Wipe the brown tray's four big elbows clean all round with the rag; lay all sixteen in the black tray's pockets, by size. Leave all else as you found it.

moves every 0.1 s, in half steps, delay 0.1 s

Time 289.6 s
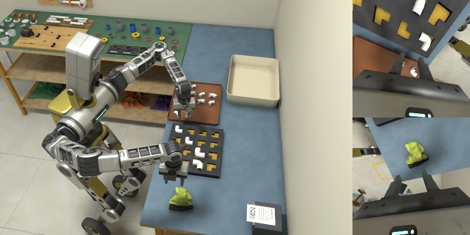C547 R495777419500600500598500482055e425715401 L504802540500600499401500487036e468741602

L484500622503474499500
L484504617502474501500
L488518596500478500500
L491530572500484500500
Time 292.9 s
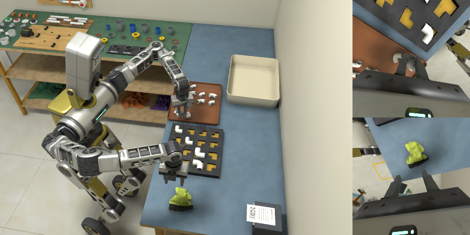C547 R495777419500600500598500482055e425715401 L503800533500600501402500481021e473738598

L511500375498516499500e575464401
L511500375498516499500e567470391
L512500374498518499500e557478389
L512500374497518501500e547486381
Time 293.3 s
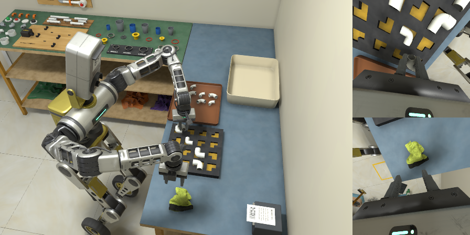C547 R495777419500600500598500482055e425715401 L505800506500600501400500494021e488731574

L511500375500518500500
L511500375498518499500
L510500377498518499500
L512506385498516499500
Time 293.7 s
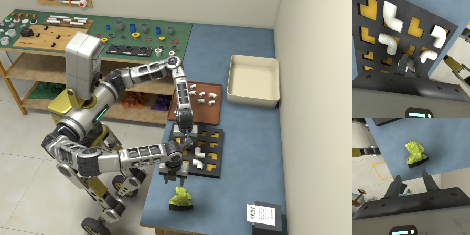C547 R495777419500600500598500482055e425715401 L507800479500600501400500507021e494731548

L512512401498512499500
L506518440498508499500
L504520479
L506514499
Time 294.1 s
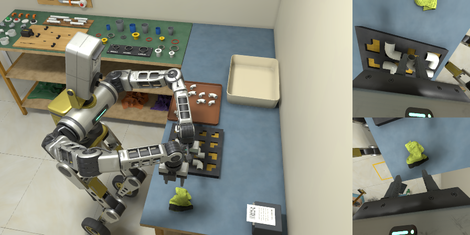C547 R495777418500600500598500482055e425715401 L508804465500600500401500514021e494735534

hold
hold
hold
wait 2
L500514500
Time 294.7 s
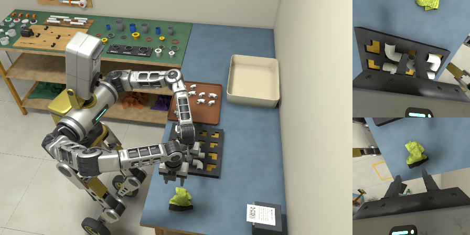C547 R495777419500600500598500482055e425715401 L509804465500600500401500514021e494735534

L499528502
L499536502
L500532500
L500524500
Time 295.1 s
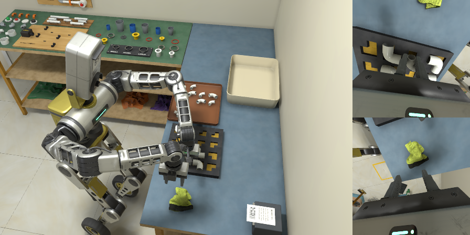C547 R495777419500600500598500482055e425715401 L509810465500600500401500514021e494738534

L500516500
hold
L500504500500500500510
L502502501500500500508
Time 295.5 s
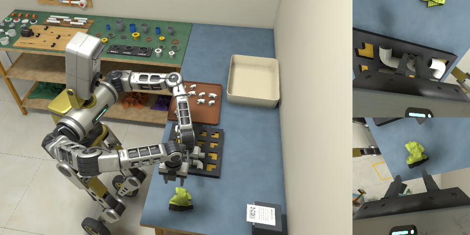C547 R495777419500600500598500482055e425715401 L508813465500600500401500514021e494739533

L502502501
hold
L500498500
L500486500
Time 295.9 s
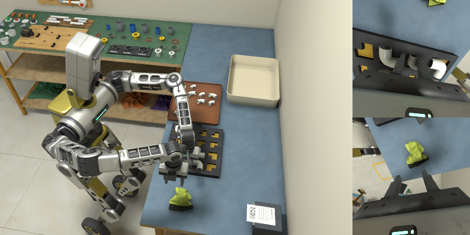C547 R495777419500600500598500482055e425715401 L509813465500600500401500514030e494739534

L501470503500498500507
L504450517500492500500
L508440536500484500500e499462537
L520458571500466500500e498466567
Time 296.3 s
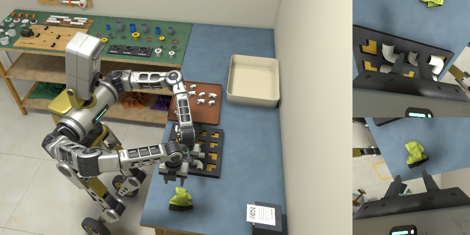C547 R495777418500600500598500482055e425715401 L509805468500600500400500510036e494734538

L529484605502452501500
L534498620502444501500
L533500622500444500500
L531502620500444500500
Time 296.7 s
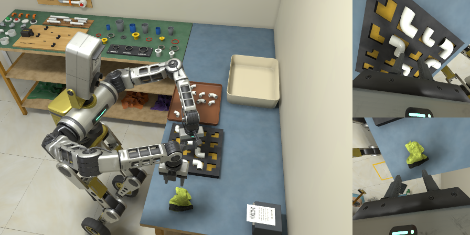C547 R495777419500600500598500482055e425715401 L516801490500600500403500474036e493732560

L533500622500444500500
L534500620502444501500e468502586
L534500620502444501500e465506579
L532500619500444500500e461508575
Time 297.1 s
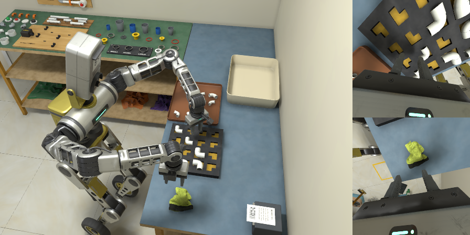C547 R495777419500600500598500482055e425715401 L523801516500600500422500437036e486733579

L533502622500444500500
L534500620500444500500
L534500620502444501500
L532500619502444501500
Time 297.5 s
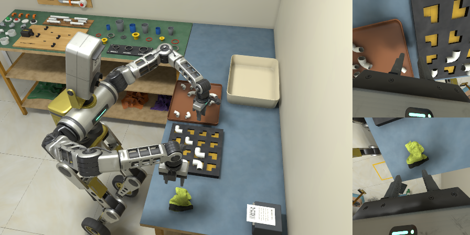C547 R495777419500600500598500482055e425715401 L530802542500600499455499411036e478737592

L532500619503444499500
L534500620501444498500
L533500622500444500500
L533500622500444500500e492502509
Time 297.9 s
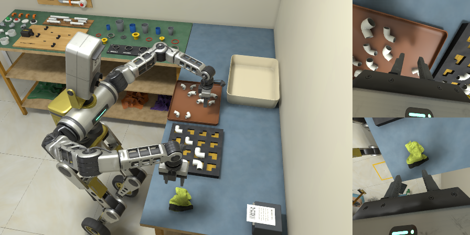C547 R495777419500600500598500482055e425715401 L538802568500600499496499400036e472740599

L532502616503446499500
L527516597503454499500
L520530574500466500500
L513530541501482498500
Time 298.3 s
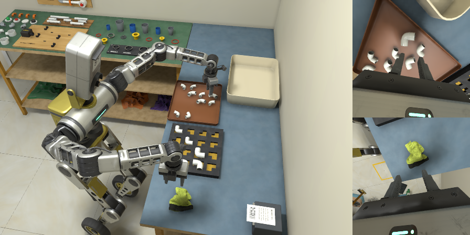C547 R495777419500600500598500482055e425715401 L544804591499600499533500406036e473741598

L506524513501494498500
hold
L500504500
hold
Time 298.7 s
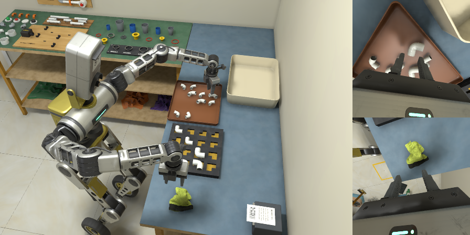C547 R495777418500600500598500482055e425715401 L545808594500600500538500407036e474742598

hold
L500514500
L500528500
L500534500
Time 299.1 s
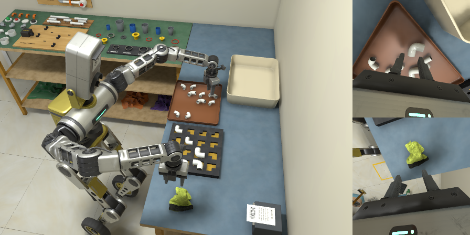C547 R495777419500600500598500482055e425715401 L545811594500600500538500407036e474742598

L500530500
L500522500
L500514500
hold
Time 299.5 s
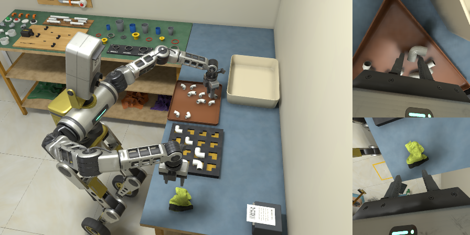C547 R495777419500600500598500482055e425715401 L545816594500600500538500407036e475744597

L500502500502500501464
hold
L500500500500500500500
hold
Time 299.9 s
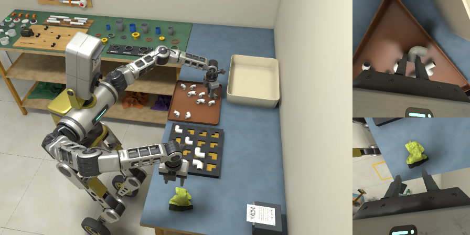C547 R495777418500600500598500482055e425715401 L545816594500600500538500407021e475744597

hold
L500488500
L500474500
L499452497
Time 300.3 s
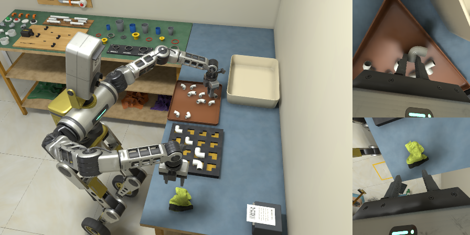C547 R495777419500600500598500482055e425715401 L545814594500600500538500407021e474743597

L501436491500502500500
L499438464500506500500
L496452430500510500500e502480497
L494474403502514501500e510480487
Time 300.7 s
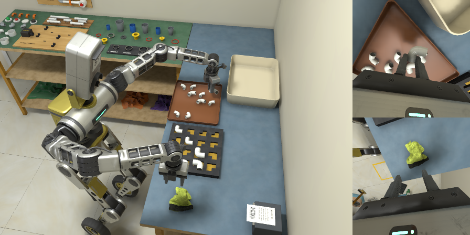C547 R495777419500600500598500482055e425715401 L544801586500600500534500406021e473740598

L495492386499516502500e518486478
L494500381499518502500e525488471
L494502381500518500500e529486464
L495500379500518500500
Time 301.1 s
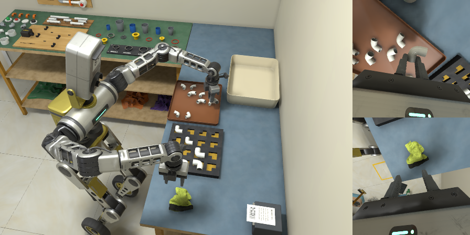C547 R495777419500600500598500482055e425715401 L543800561500600501521501402021e478736592

L494500381497518501500
L494500381497518501500
L495500382500516500500
L495500379500516500500
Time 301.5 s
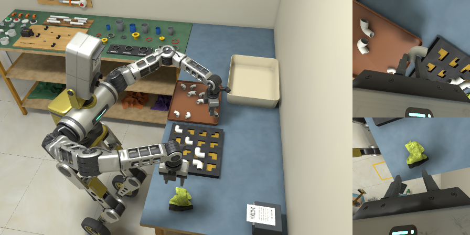C547 R495777419500600500598500482055e425715401 L542800536500600500509500400021e486734580

L494500381500518500500
L495500382498518499500e529488419
L495500382498518499500e525490414
L495498382500518500500
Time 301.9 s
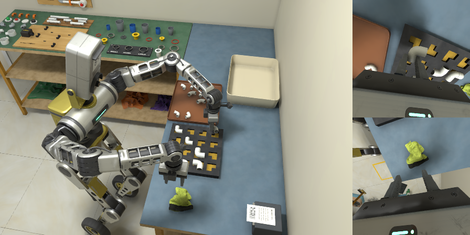C547 R495777419500600500598500482055e425715401 L540800510500600500495500400021e492733562

L494502384500516500500
L495508394498516499500
L495514410498514499500
L496518446
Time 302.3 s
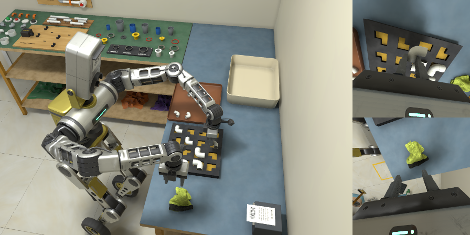C547 R495777418500600500598500482055e425715401 L539802487500600500483500401021e495735543

L499518478500502500500
hold
hold
L501500503
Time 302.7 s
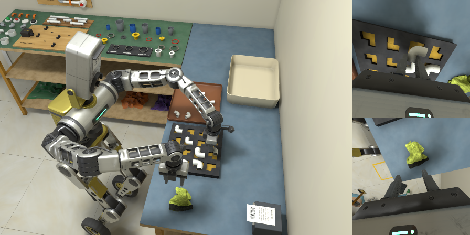C547 R495777419500600500598500482055e425715401 L539804484500600500483500402021e495737540

hold
hold
hold
L500516500
L498530499500498500500
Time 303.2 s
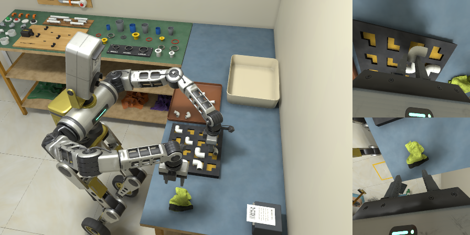C547 R495777419500600500598500482055e425715401 L539804484500600500483500402021e495737540

L498536499
L500532500
L500524500
L500516500
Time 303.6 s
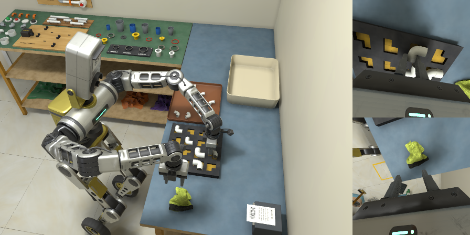C547 R495777419500600500598500482055e425715401 L539812484499600500483500401021e495741539

hold
L502504501500498500510
L502502501500498500508
L500498500500500500505
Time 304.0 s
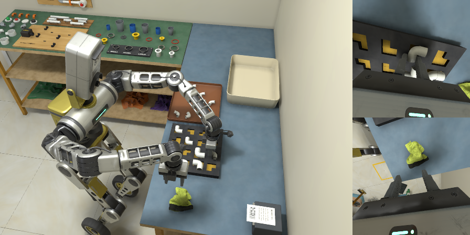C547 R495777419500600500598500482055e425715401 L539813484500600500484500401030e495741539

L498486499
L498470503
L497450520500494500500
L495440542500486500500
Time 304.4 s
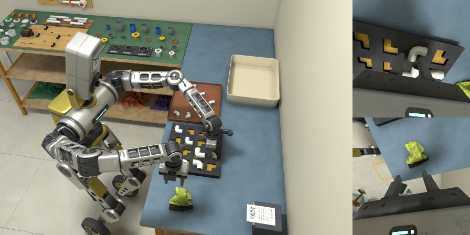C547 R495777418500600500598500482055e425715401 L538809485500600500484500401036e495738542

L489458578500476500500
L486484611500468500500
L485498627500464500500
L485500627500462500500e468488609
